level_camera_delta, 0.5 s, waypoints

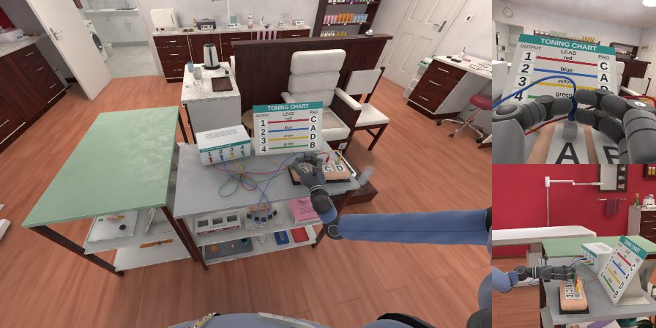R 285 632 662, -6 -2 100, 100 -7 6, 2, tips 0 -14 159, 15 10 160, -15 11 160. Base. Camera 745, 0 71 70, 100 0 0

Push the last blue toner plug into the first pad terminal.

R499509500500500500498t500514491i500489493m500489494 B500500499
